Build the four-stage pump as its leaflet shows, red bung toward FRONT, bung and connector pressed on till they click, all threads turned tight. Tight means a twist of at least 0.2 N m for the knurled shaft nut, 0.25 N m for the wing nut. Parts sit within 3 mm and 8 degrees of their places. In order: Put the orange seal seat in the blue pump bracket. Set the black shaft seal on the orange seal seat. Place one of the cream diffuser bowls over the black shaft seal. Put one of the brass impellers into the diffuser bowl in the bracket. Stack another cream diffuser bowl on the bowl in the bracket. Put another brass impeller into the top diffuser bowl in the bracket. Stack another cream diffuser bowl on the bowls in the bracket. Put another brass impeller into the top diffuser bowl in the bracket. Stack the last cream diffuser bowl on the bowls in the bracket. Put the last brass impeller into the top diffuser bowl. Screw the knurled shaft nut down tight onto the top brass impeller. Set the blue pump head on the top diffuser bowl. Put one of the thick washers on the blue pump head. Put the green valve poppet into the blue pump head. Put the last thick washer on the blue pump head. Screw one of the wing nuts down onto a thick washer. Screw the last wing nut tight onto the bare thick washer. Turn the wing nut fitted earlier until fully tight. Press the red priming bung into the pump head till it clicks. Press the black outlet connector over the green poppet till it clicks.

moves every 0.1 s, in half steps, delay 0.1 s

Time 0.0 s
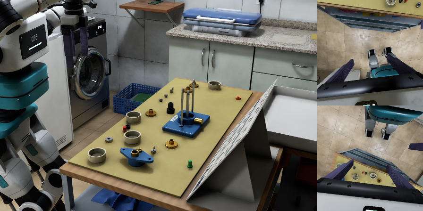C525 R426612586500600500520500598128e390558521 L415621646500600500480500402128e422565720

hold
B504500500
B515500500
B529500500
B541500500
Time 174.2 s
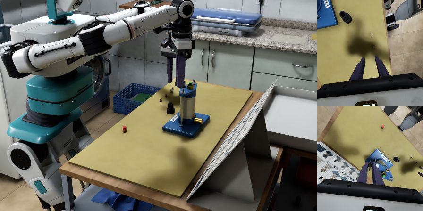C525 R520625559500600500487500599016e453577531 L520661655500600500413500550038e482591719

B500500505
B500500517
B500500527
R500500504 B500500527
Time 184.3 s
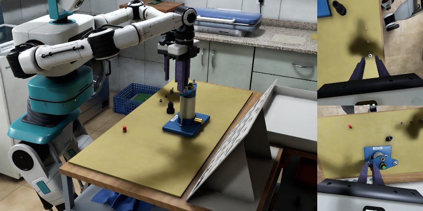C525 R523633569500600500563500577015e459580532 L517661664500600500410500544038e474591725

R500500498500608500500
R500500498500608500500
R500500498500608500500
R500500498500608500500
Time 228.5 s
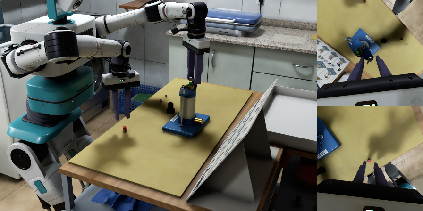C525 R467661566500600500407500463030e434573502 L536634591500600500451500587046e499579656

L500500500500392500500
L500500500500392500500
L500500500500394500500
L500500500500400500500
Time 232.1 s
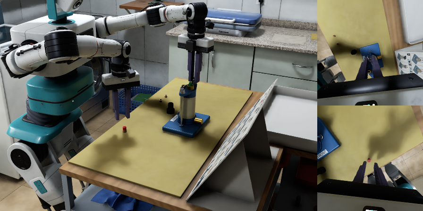C525 R467661567500600500407500463030e434573502 L536634592500600500575500434015e500583655

L498500498500608502500
L498500498500608500500
L498500498500608500500
L498500498500608500500
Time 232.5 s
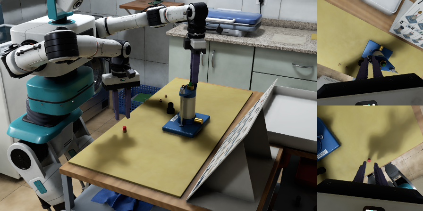C525 R467661566500600500407500463030e434573502 L536634591500600500512500401015e500584655

L498500498500608500500
L498500500500602500531
L498500500500562500500
hold
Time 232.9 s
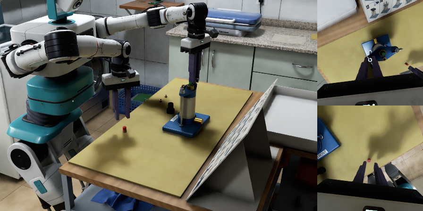C525 R467661566500600500407500463030e434573502 L536634591500600500429500430015e500585655

hold
hold
hold
L502500500
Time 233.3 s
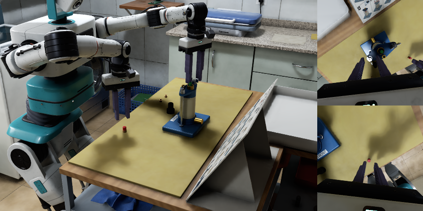C525 R467661566500600500407500463030e434573502 L535634591500600500423500436046e500585655

hold
hold
hold
L500500500500454500500
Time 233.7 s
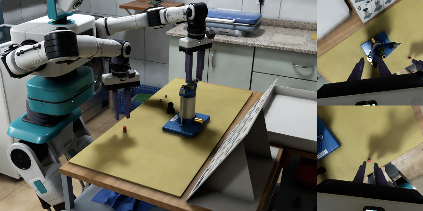C525 R467661566500600500407500463030e434573502 L536634591500600500423500436046e500585655

L500500500500408500500
L500500500500392500500
L500500500500392500500e498490502
L500500500500392500500
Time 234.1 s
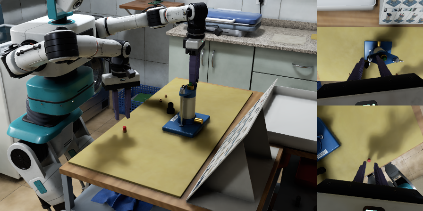C525 R467661566500600500407500463030e434573502 L535634591500600500479500402046e500585655

L500500500500392500500
L500500500500392500500
L500500500500392500500
L500500500498394500500
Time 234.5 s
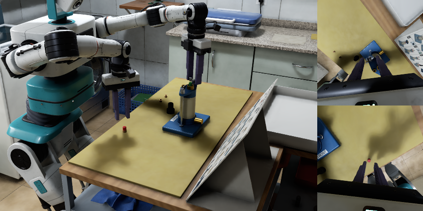C525 R467661566500600500407500463030e434573502 L536634591500600500559500419046e500583655

L500500500498394500500
L500500500500392500500
L500500500500392500500
L500500500500392500500
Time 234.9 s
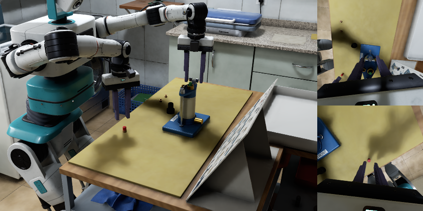C525 R467661566500600500407500463030e434573502 L535634591500600500599500489046e500583655

L500500500500392500500
L500500500500392500500
L500500500500392500500
L502500500500392500500
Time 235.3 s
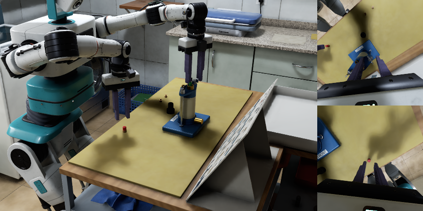C525 R467661566500600500407500463030e434573502 L535634591500600500575500566046e500582656

L500500500500394500500e496488502
L500500500500394500500
L500498500500392500500
L500500500500392500500
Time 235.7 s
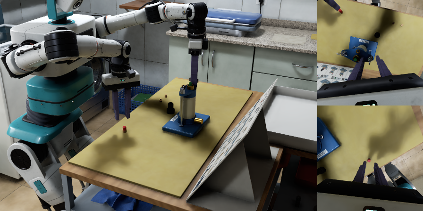C525 R467661566500600500407500463030e434573502 L536634591500600500512500599046e499580656

L500500500500392500500
L500500500500392500500
L500500500500392500500
L500500500500394500500
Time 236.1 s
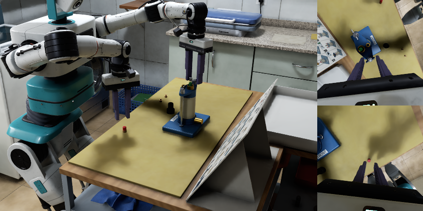C525 R467661566500600500407500463030e434573502 L536634591500600500427500568046e499579656

L500500500500394500500
L500500500500392500500
L500500500500400500500
L500500500500438500500
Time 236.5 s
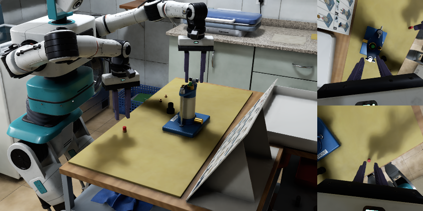C525 R467661566500600500407500463030e434573502 L536634591500600500400500493046e498577656

hold
L498500500500498502500
L498500500500500502460
L500500500500500500460
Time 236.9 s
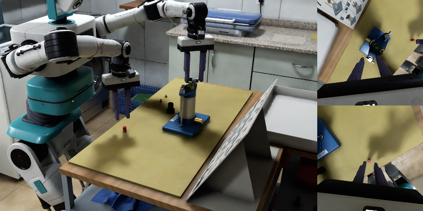C525 R467661566500600500407500463030e434573502 L535634591500600500403500475046e498577655

L500500500500502500460
hold
L500500500500500500465
hold
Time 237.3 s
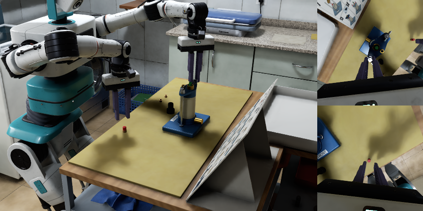C525 R467661566500600500407500463030e434573502 L536634591500600500403500475015e498577655

L500500500500504500500
L500500500500530500500
L500500500500558500500
L500500500500570500500
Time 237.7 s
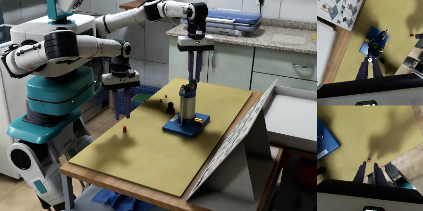C525 R467661566500600500407500463030e434573502 L536634591500600500400500491015e498577655

L500500500500572500500
L500500500500572500500
L500500500500568500500
L500500500500542500500
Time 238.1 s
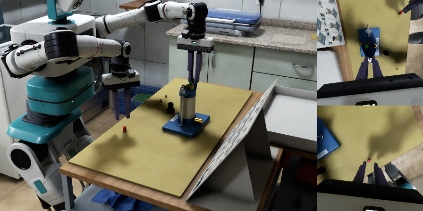C525 R467661566500600500407500463030e434573502 L535634591500600500411500545015e498578655

L500500500500514500500
hold
hold
L502500500500530500500
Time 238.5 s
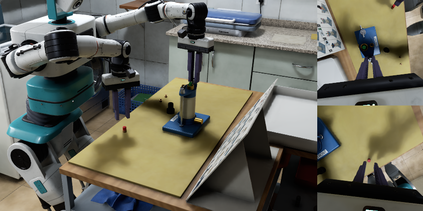C525 R467661566500600500407500463030e434573502 L535634591500600500417500555015e499579655

L502500500500562500500
L502500500500572500500
L502500500500572500500
L502500500500572500500
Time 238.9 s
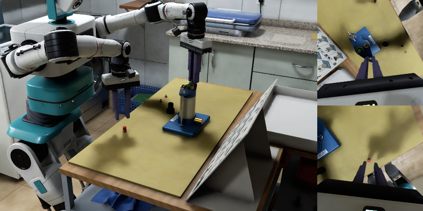C525 R467661566500600500407500463030e434573502 L535634591500600500448500586015e499579655

L502500500500572500500
L502500500500572500500
L502500498500572500500
L502500498500572500500
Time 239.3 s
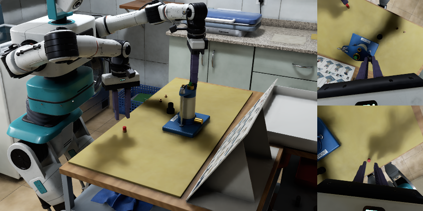C525 R467661566500600500407500463030e434573502 L535634591500600500501500600015e499581655

L502500498498572500500
L502500498498574500500
L502500498498574500500
L502500498498572500500
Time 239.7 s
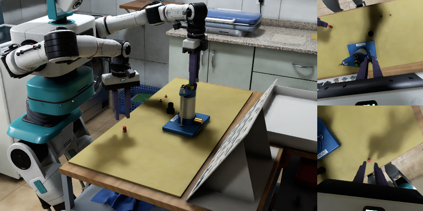C525 R467661567500600500407500463030e434573502 L535634592500600500548500588015e499581655

L502500498498572500500
L502500498500574500500
L502500498500574500500e498496500
L500500496498572500500
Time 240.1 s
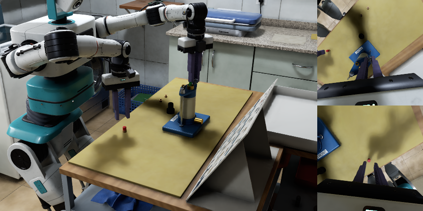C525 R467661567500600500407500463030e434573502 L535634592500600500587500549015e500582655

L500500496498572500500
L500498496498574500500
L500498496498574500500
L500498496500574500500
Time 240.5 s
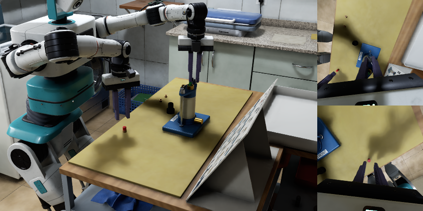C525 R467661567500600500407500463030e434573502 L536634592500600500599500489015e500582656

L500498496500574500500
L500498496498572502500
L500498498498572502500
L498498498500574500500
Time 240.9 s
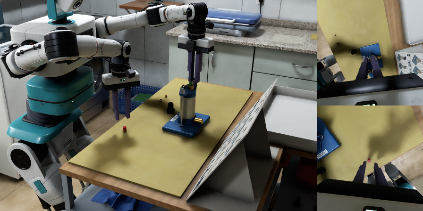C525 R467661567500600500407500463030e434573502 L536634592500600500579500439015e500583655

L498498498500574500500
L498498498500574500500
L500500500500496500500
hold
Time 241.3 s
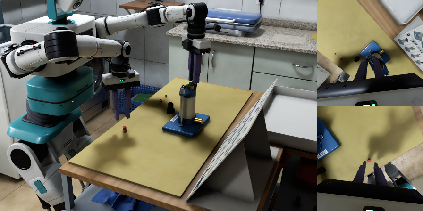C525 R467661566500600500407500463030e434573502 L536634591500600500547500412020e500584655

hold
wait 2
L500500500500506500531
hold
hold
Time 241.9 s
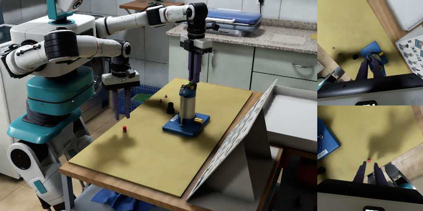C525 R467661566500600500407500463030e434573502 L536634591500600500559500419015e500584655

hold
hold
hold
L500498500
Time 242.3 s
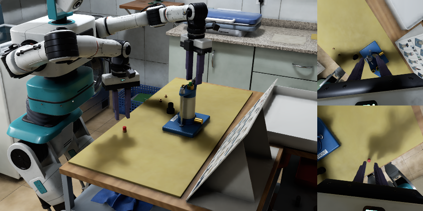C525 R467661566500600500407500463030e434573502 L536634591500600500557500418046e500584655

L500480500
L500458500500498500500
L498456498500472500500
L496470494500442500500
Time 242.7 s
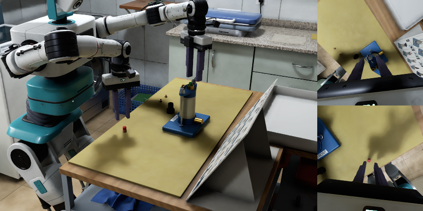C525 R467661566500600500407500463030e434573502 L536629591500600500557500418046e499581654

L496482492500422500500
L494488490500412500500
L494492488500410500500
L492494486500410500500
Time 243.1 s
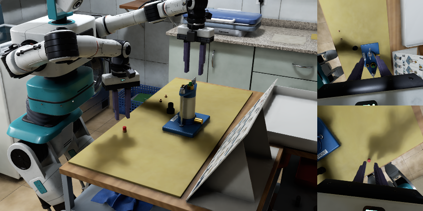C525 R467661566500600500407500463030e434573502 L535625590500600500588500453046e498578652

L490496482500408500500
L488498480500408500500
L488500476500410500500
L489500474500410500500
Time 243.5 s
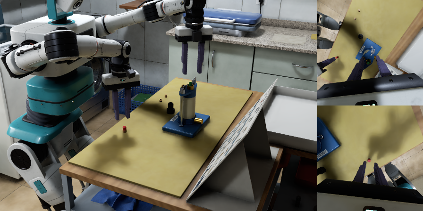C525 R467661566500600500407500463030e434573502 L532623586500600500595500530046e497577648

L487500474500410500500
L487500474500408500500
L485500472500408500500
L485500472500410500500
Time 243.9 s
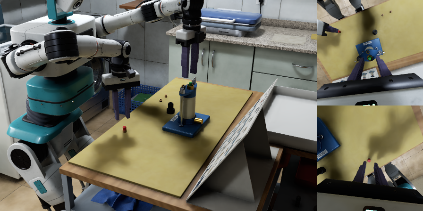C525 R467661566500600500407500463030e434573502 L530623580500600500553500585046e495576643

L487500474500410500500
L486500476500408500500
L488502478500408500500
L488504480500410500500
